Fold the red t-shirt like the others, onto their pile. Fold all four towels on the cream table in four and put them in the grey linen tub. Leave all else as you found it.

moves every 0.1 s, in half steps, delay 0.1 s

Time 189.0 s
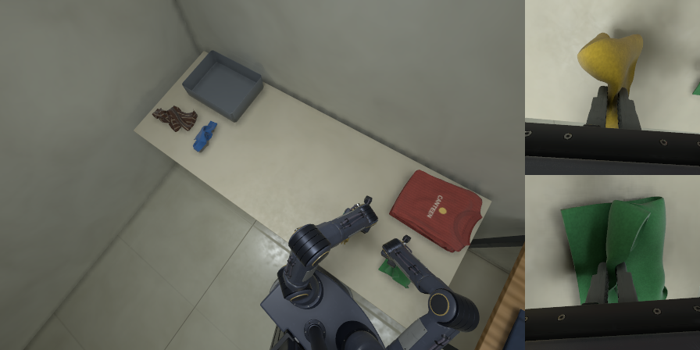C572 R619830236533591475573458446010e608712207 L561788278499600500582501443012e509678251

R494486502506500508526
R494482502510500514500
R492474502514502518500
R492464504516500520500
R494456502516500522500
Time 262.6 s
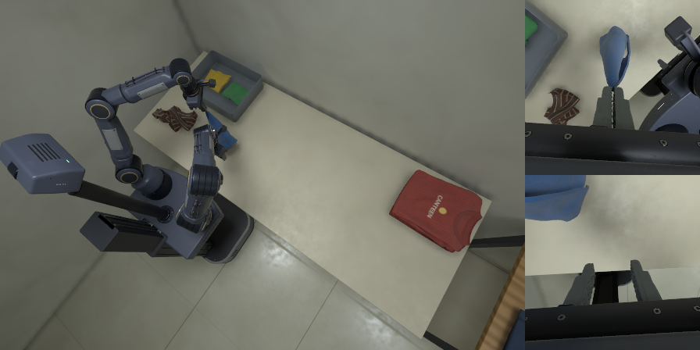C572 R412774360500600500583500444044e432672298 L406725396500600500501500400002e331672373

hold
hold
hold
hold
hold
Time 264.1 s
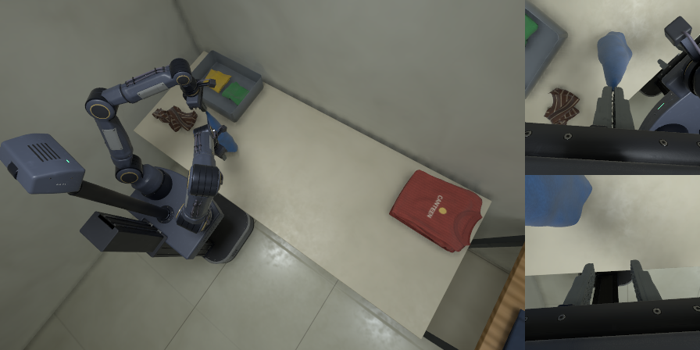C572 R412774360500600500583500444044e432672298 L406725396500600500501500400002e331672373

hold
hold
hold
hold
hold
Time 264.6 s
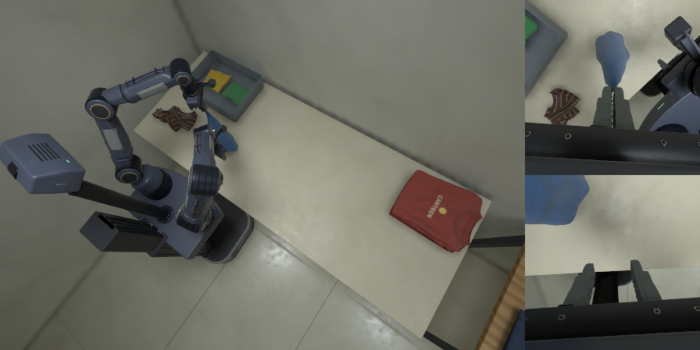C572 R412774360500600500583500444044e432672298 L406725396500600500501500400002e331672373

hold
hold
hold
hold
hold
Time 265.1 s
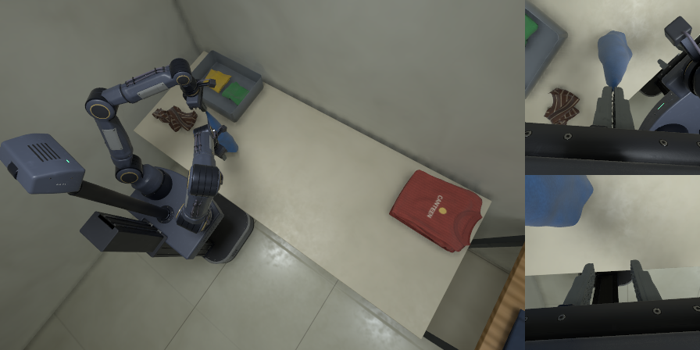C572 R412774360500600500583500444044e432672298 L406725396500600500501500400002e331672373

hold
hold
hold
hold
hold
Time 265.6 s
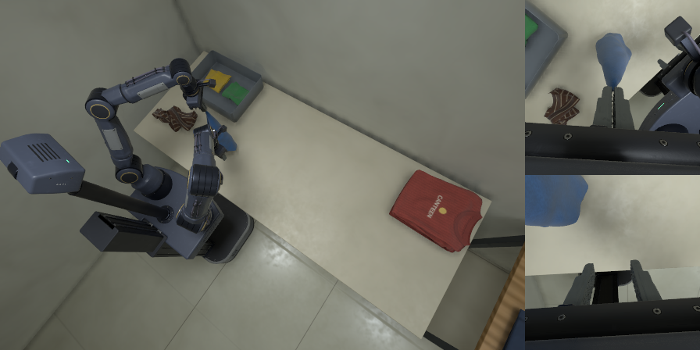C572 R412774360500600500583500444044e432672298 L406725396500600500501500400002e331672373

hold
hold
hold
hold
hold
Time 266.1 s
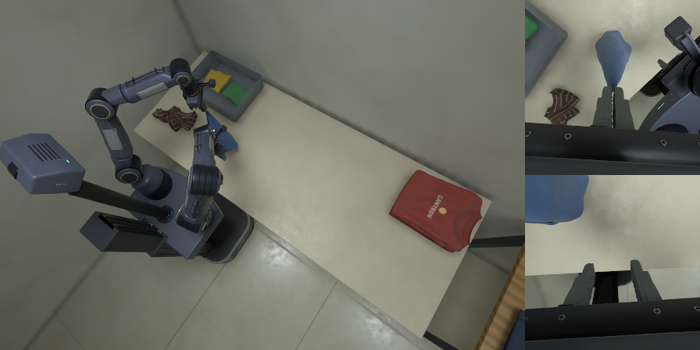C572 R412774360500600500583500444044e432672298 L406725396500600500501500400002e331672373

hold
hold
hold
hold
hold
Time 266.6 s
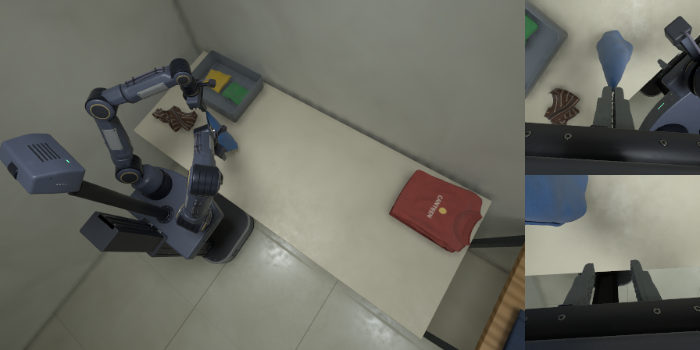C572 R412774360500600500583500444044e432672298 L406725396500600500501500400002e331672373

hold
hold
hold
hold
R500498496500504502516 L498498498500498500500
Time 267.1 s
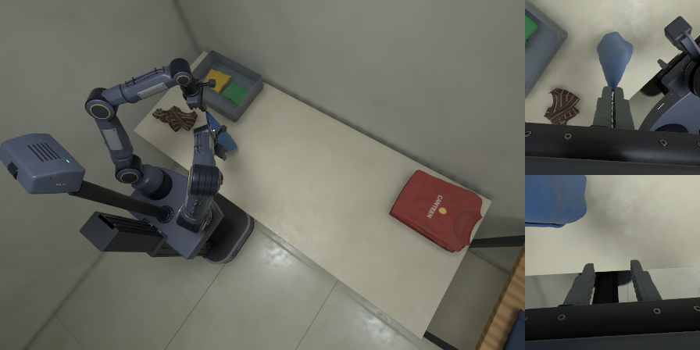C572 R412774360500600500583500444044e432672298 L406725396500600500501500400002e331672373

R504498494500508502500 L498498498500496500500
R506500492500512504500 L498498498500496500500
R508500492498514506500 L498498498500494500500
R510500492498516506500 L498498498500492500500
R510498490500518506500 L498498498500490500500
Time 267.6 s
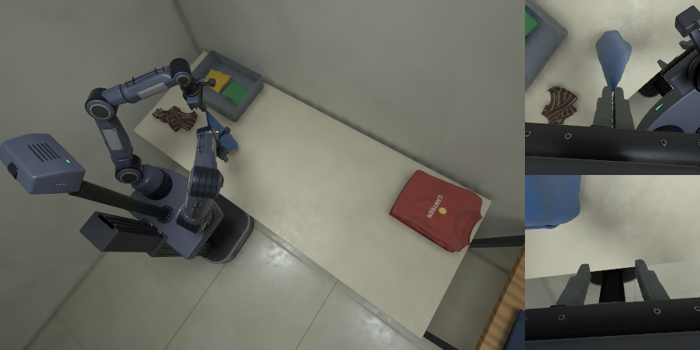C572 R413774359496600499577502436060e432672296 L406725396500600500505500400002e331672373

R510500488500520506500 L498498498500490500500
R512500490498524508500 L498498498500490500500
R512500490498526510500 L500500498500488500500
R512500490498528510500 L500500498500486500500
R512502490498528510500 L498498498500486500500
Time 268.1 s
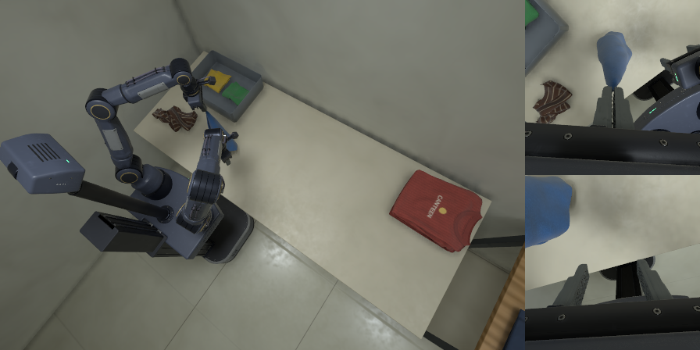C572 R417774356489599500562507421060e433672293 L406725396500600500516500401002e332671373

R512502492498528510500 L496498498500486498500
R512502492498528512500 L498498498500486498500
R512502492498530512500 L498498498500484500500
R510502494498530510500 L498498498500484500500
R508502496498530510500 L498500498500484500500
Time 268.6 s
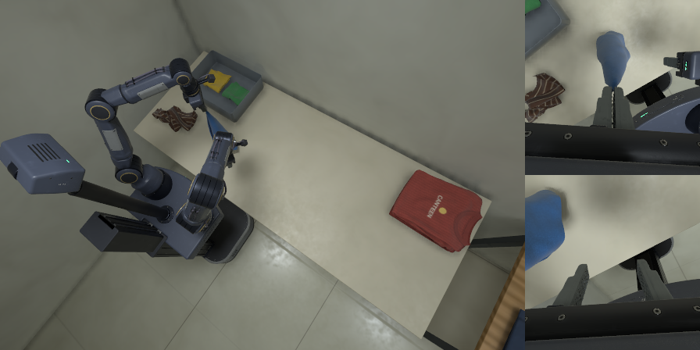C572 R421775355479598502537510408060e434672290 L406725396500600500529500404002e331671372

R508504496498528510500 L496498498500486500500
R510504496498528510500 L498498498500486500500
R508504498498528510500 L498498500500486500500
R506504498498528510500 L498498500500486500500
R506504498498528510500 L498498498500486500500
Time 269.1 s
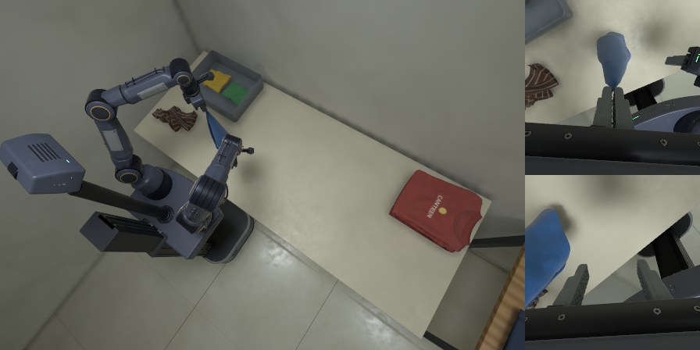C572 R423776354470595507511511401060e435672288 L406725396500600499541499409002e332671371

R506504500498528510500 L498498496500486500500
R506504502498530510500 L498500498502484500500
R506506502498530512500 L498500500502484500500
R504506502498528512500 L496498500500486500500
R504506502498528510500 L496498498500486500500
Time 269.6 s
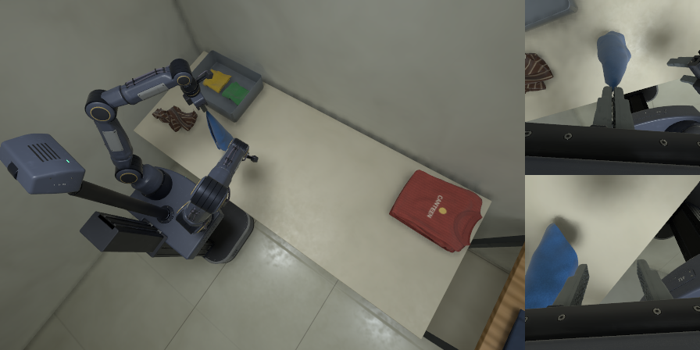C572 R425778354464592514483508402060e437673287 L406725396500600500553500415002e332671370

R504506504498528510500 L498498498500486500500
R504506504500528510500 L498498498500486500500
R502508506500530510500 L498500498500486500500
R502508504498528510500 L498502498500486500500
R500504502498518506500
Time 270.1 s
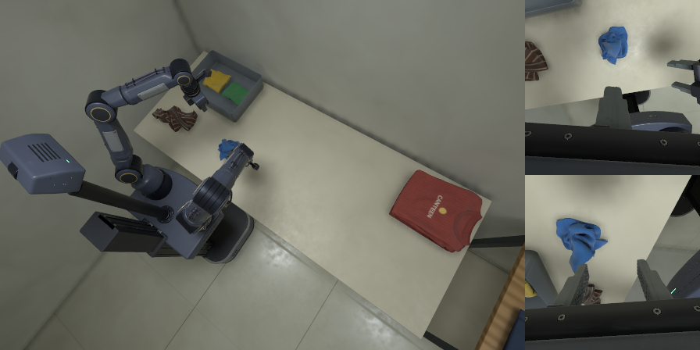C572 R427780356460589523457504410060e438674286 L406725396500600500564500423000e332670370

hold
R498498500
hold
hold
hold
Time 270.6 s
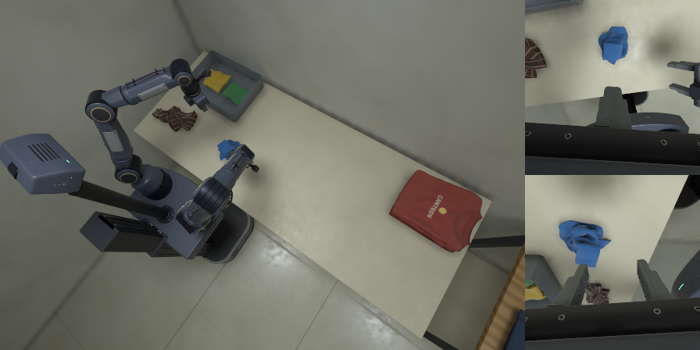C572 R427780356460588525452503412060e438674286 L406725396500600500565500424000e332670370

hold
hold
L486508502498496496536
L474520506498492492500
L464530512496490488500
L458536514494488484500
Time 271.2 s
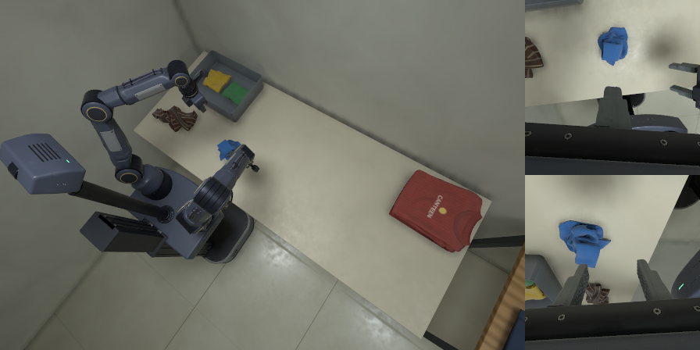C572 R427780356459588525452503412060e438674286 L403728397503600499568497427000e329670370

L450546516494484480500
L444554516494482478500
L444560516492480476500
L446562516492478476500
R498500498 L450564514492478476500
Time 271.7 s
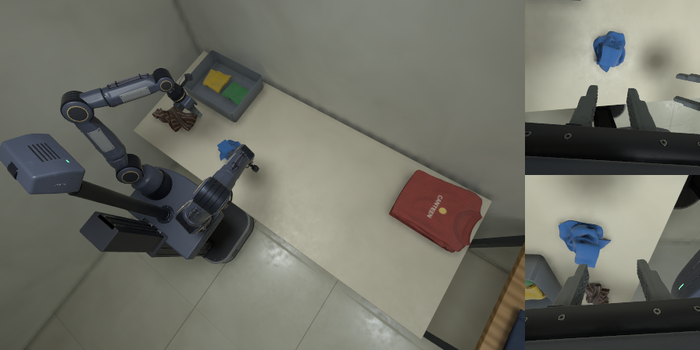C572 R427780356459588525452503412060e438674286 L390743402523597494577478439036e311667369

L456564510492480476500
L460568508492480474500
L466568504492480474500
L472568498492480476500
L480568494492480476500
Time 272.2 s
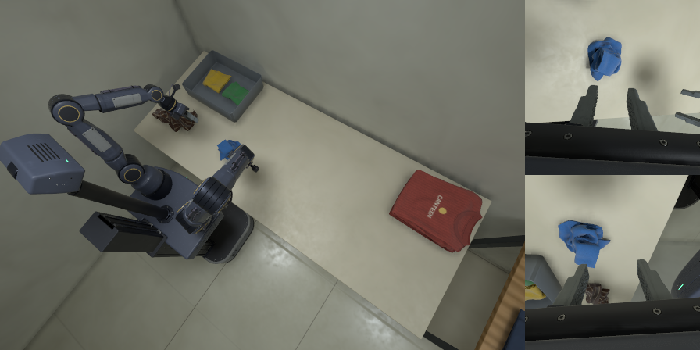C572 R427780356460588525452503412060e438674286 L380761405546589493579456457036e300667367

L486568490492484474500
L490570486492488472500
L494570484494492470500
L496570482496496470500
L496572480496498470500
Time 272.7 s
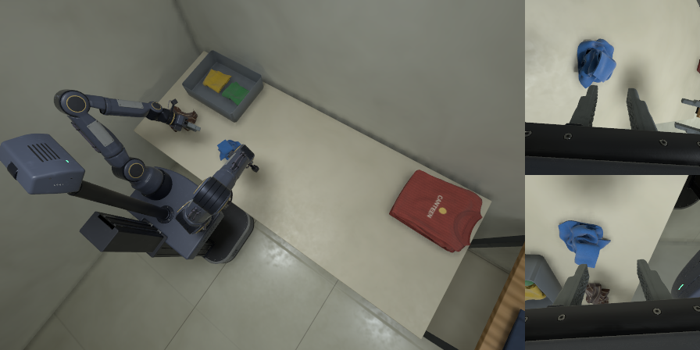C572 R427780356460588525452503412060e438674287 L377780401567574494569434470036e298673378

L496572480496498470500
L498570482496496468500e425632599
L500570484496496466500e431648587
L504568486498496468500
L508562488498498472500
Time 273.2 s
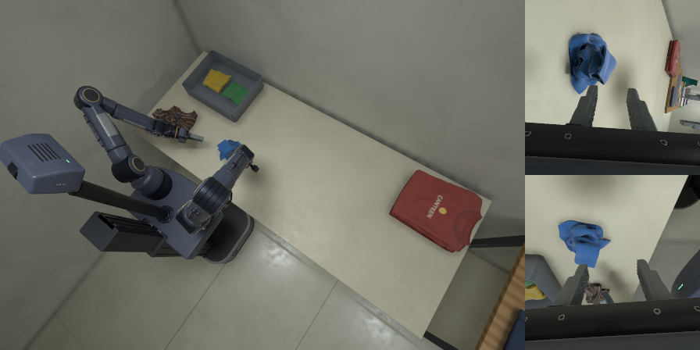C572 R427780356460588525452503412060e438674286 L377799397586551493548416476036e281703405

L518552490500500482500
L532542492500500492500
L538532494
L536524496
L524514498
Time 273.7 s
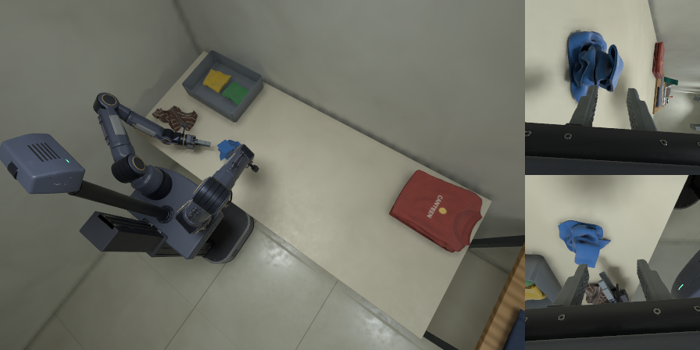C572 R427780356460588525452503412060e438674286 L384812395591541493538411477036e280729415

L512506496
L502500498
hold
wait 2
L510500498500500500488
L524504496
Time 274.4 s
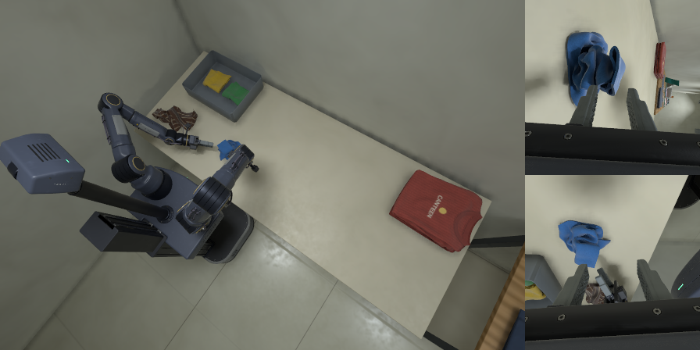C572 R427780356460588525452503412060e438674286 L387813395591541493539411477036e283732417

L534508494
L538508494502500500500e536520514
L538512494
L538514496
L532514496
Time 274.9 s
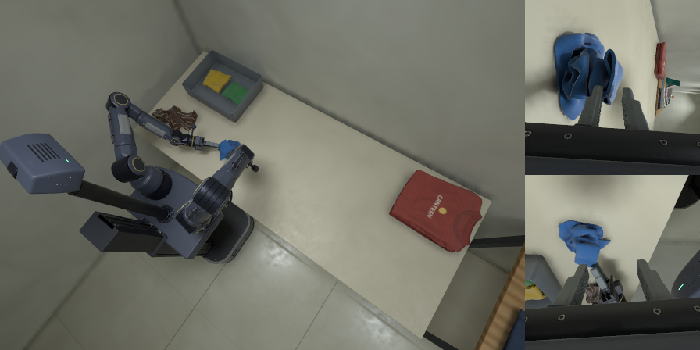C572 R427780356460588525452503412060e438674286 L395815394591541493539411476024e291736420

L526512498
L514506498
hold
hold
hold
L500500498
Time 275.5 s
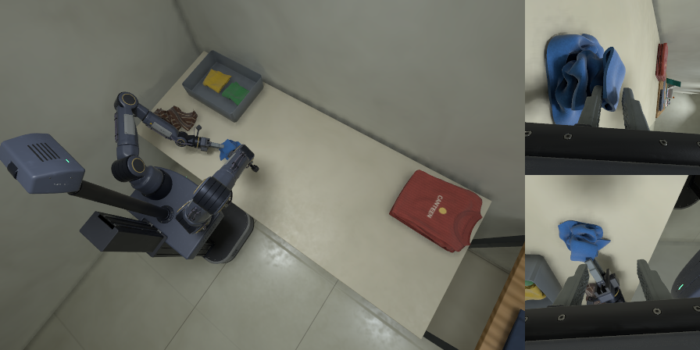C572 R427780356460588525452503412060e438674286 L401818394591541493539411476024e298739421

L500500498500500500495
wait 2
L500498498500500500495
L500498498500500500495
L500498498500500500495
L498498498500500500495
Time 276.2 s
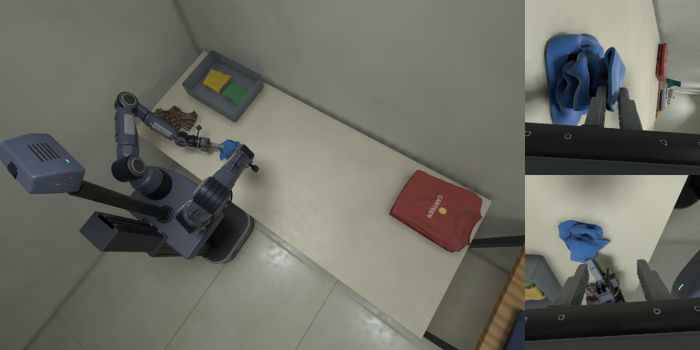C572 R427780356460588525452503412060e438674286 L401818394591541493539411476014e298739421

L498498498500500500497
L500498498500500500497
hold
L500500500500500500497
hold
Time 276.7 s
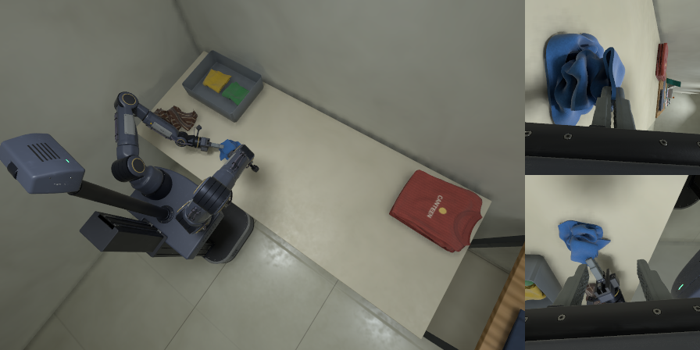C572 R427780356460588525452503412060e438674286 L401818393591541493539411477003e298738421

hold
L498498498502500500504
hold
hold
L500498498
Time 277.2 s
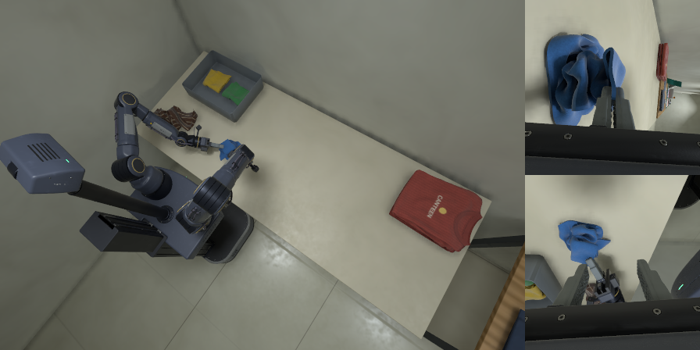C572 R427780356460588525452503412060e438674286 L401818394591542493539411476003e298738421

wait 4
R492502504498500498494 L498492502498500502500
R486508508498500494500 L498486508498502504500
R480514514496498490500 L498478514498506508500e478476494
R476518516494496488500 L496472516498508508500
R472520518494496486500 L494470518496508510500
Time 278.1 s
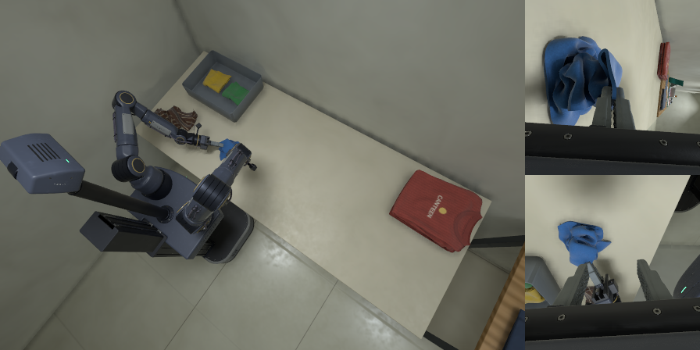C572 R424782358463590523453503412060e438674289 L401815395589544491541412477003e296735421

R474520518496498488494 L496474516496508510500e468492490
R476520516496498488500 L496476522498506510500e504458492
R474524518494498486500 L494476526498506510500e554402490
R472528518494496484500 L494474526496508512500
R472530518494496482500 L492474528496508512500
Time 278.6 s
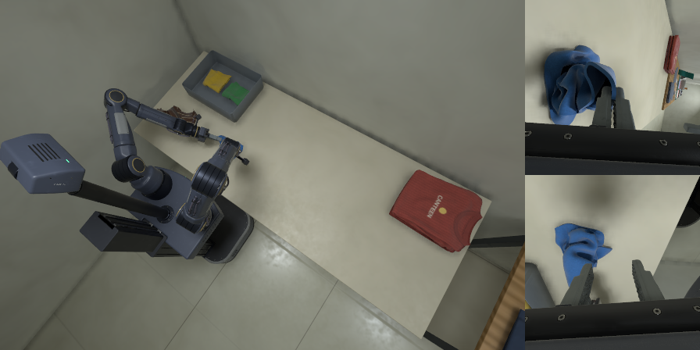C572 R418788363473595517455503411048e435675301 L399809401584552484547415476003e295724418

R472530518494496484500 L490476530496508512500
R472530518494496488497 L490478530496506510500
R472532516496496492500 L492478532498506510500
R472536516496496492500 L490480536498506510500
R472536516496496492497 L488482536498506510500
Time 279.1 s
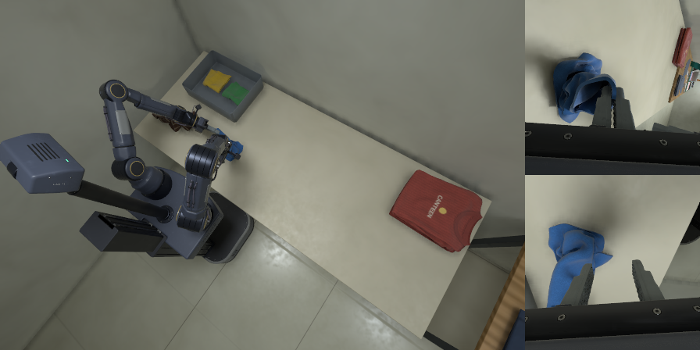C572 R410797369485598510460503409048e427676317 L397803410577559477554420475003e310703411

R472536516498496494500 L488482538498506510500
R476536514498496494500 L488484538498506510500
R478536512498496494500 L488488536498506510500
R482532510498496494500 L490490530498504508500
R486526506498496496500 L492492524498504506500
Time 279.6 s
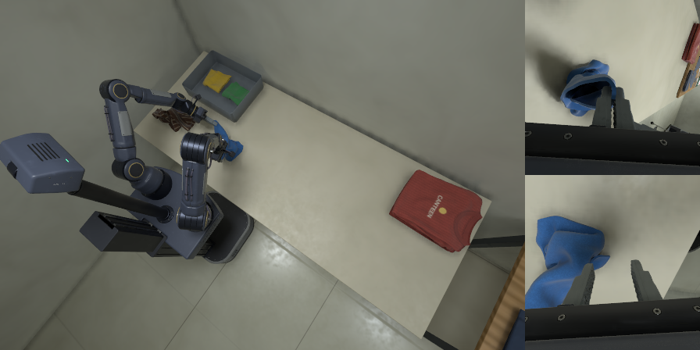C572 R404807374490599506463502407045e419681330 L394799421570565471559424473003e317697407

R490518504 L494494516
R496506502500500498500
hold
R500498496
hold
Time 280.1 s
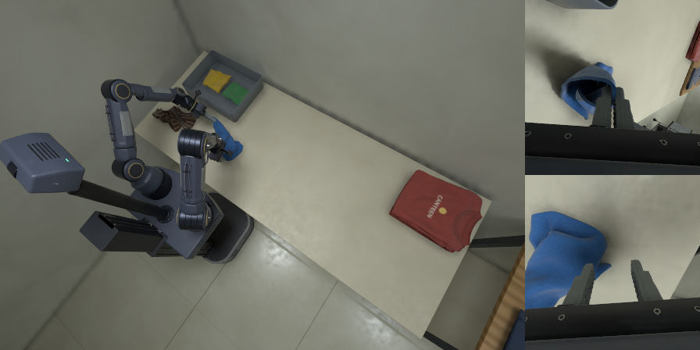C572 R401811375493600505465502406045e415684335 L393798425568567469561425473003e318697407

hold
hold
hold
R502500496
hold
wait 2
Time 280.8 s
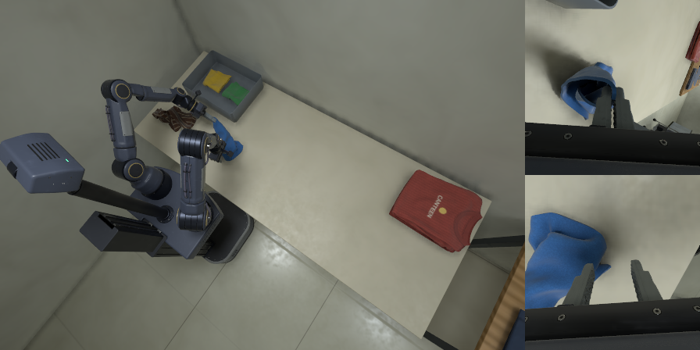C572 R402811375493600505465502406045e415684335 L393798425568566469561425473003e318698407

hold
Re492500502
Re480498504
Re472498504
R498498498500498500494e472498504
R498498500500494500500e482500504
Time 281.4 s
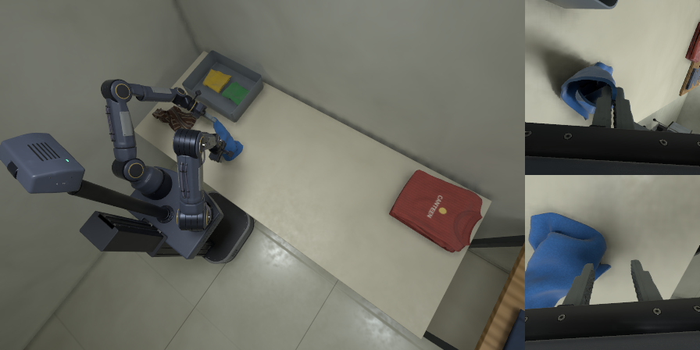C572 R402811375493600505465502406045e412683335 L393798425568566469561425473003e318698407

R498498502500490498500e490502504
R496500502502484496500
R494500500502480494494
R494500500502476494500
R492500504502474494494
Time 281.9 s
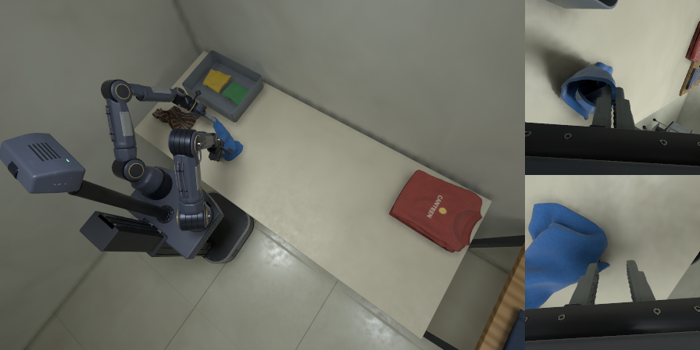C572 R401811375495600505477504403034e408683336 L393798425568566469561425473003e318698407

R492500506502470494500
R492500504502466492497
R492502504502464492500
R490502504502466492500
R492502504502466492500
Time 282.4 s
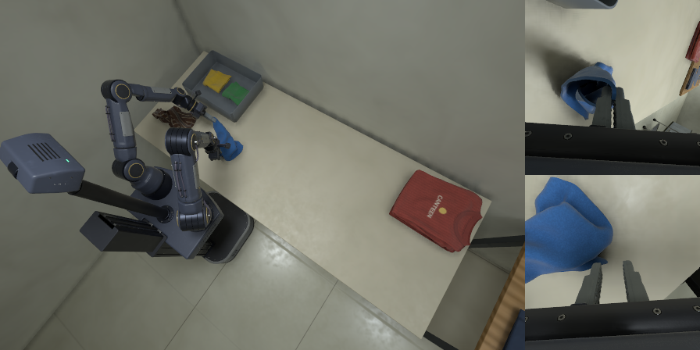C572 R398812377500600506508506400025e404684337 L393798425568566469561425473003e318698407

R492502502502466492500
R494502502502466492500
R494504502504466492500
R494504502504466492500
R494504502502466492500
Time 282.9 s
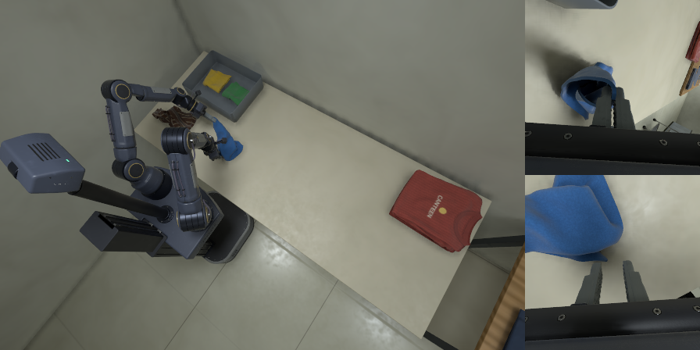C572 R396813379506599509539506408025e400684339 L393798425568566469561425473003e318698407

R494506502502466492500
R494506500502466492500
R496504500502466492500
R496506500502466492500
R496508498502464492500
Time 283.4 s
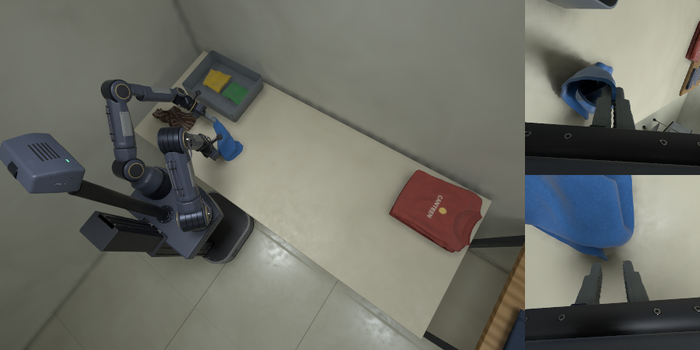C572 R395814380510599513566503425025e396685340 L393798425568566469561425473003e318698407

R496506498504464492500
R498506500506468492500
R498510500510470492500
R496516498514470492500
R494522498518470492500
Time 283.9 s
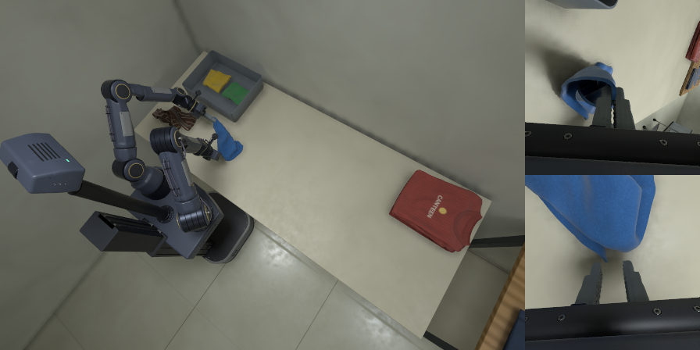C572 R394817380512597522586501449025e389686341 L393798425568566469561425473003e318698407

R492528496520472494500
R492530496520472494500e358568501
R494530496518474494500e370580499
R494528496516476494500e394584497
R496526496514480496500e422578497
